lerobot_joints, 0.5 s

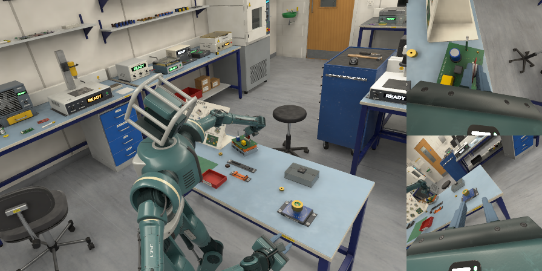R joints 32 67 -43 107 127 -32 136, 495 -197 1013, 48 82 -31, 76 -56 -32, 36. L joints 49 74 -69 50 51 -85 -65, 282 774 887, -46 53 -72, 76 66 0, 11. Torso joints 428. Base. Camera 462 -922 1883, -24 83 -50, 97 21 -12
{"right_j1.pos": 32.0, "right_j2.pos": 67.3, "right_j3.pos": -43.1, "right_j4.pos": 107.4, "right_j5.pos": 127.5, "right_j6.pos": -31.7, "right_j7.pos": 136.4, "right_grip.pos": 33, "left_j1.pos": 49.3, "left_j2.pos": 73.9, "left_j3.pos": -68.7, "left_j4.pos": 50.2, "left_j5.pos": 51.0, "left_j6.pos": -84.8, "left_j7.pos": -65.4, "left_grip.pos": 10, "t1.pos": 427.8, "forward.pos": 0.0, "left.pos": 0.0, "turn_left.pos": 0.0}

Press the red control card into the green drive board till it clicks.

{"right_j1.pos": 32.1, "right_j2.pos": 67.3, "right_j3.pos": -43.2, "right_j4.pos": 107.4, "right_j5.pos": 127.3, "right_j6.pos": -31.7, "right_j7.pos": 136.5, "right_grip.pos": 33, "left_j1.pos": 48.6, "left_j2.pos": 72.7, "left_j3.pos": -68.8, "left_j4.pos": 48.2, "left_j5.pos": 51.0, "left_j6.pos": -83.4, "left_j7.pos": -65.5, "left_grip.pos": 0, "t1.pos": 427.8, "forward.pos": 0.0, "left.pos": 0.0, "turn_left.pos": 0.0}
